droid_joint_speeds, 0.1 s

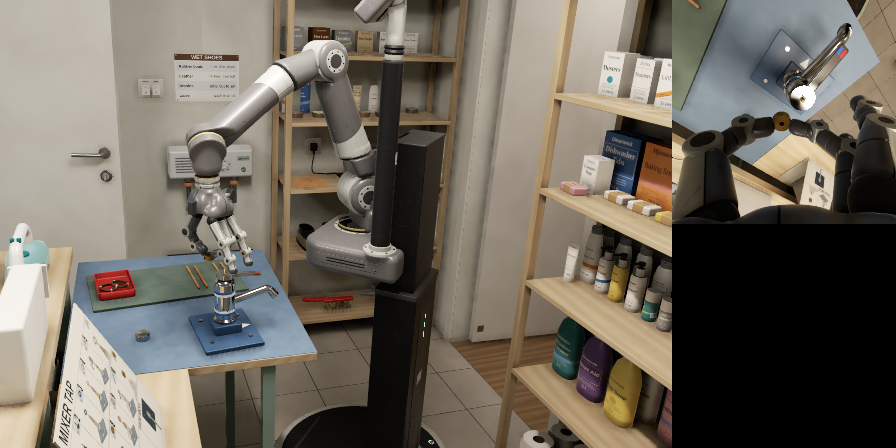R joints -44 14 18 110 -21 66 -129, 298 414 220, -3 1 -100, -99 12 3, 16, tips 0 -24 159, 30 95 176, 0 16 161, -30 95 176. Torso joints 773. Base. Camera -563 1661 834, 37 -87 -33, -91 -40 5

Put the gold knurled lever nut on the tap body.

[0.13, -0.11, 0.22, 0.17, 0.04, 0.01, -1.09, 0.99, 0.000, 0.000, 0.000, 0.000, 0.000, 0.000, 0.000, 0.000, 0.000, 0.000, 0.000, 0.000, 0.000, 0.000, 0.000, 0.00]
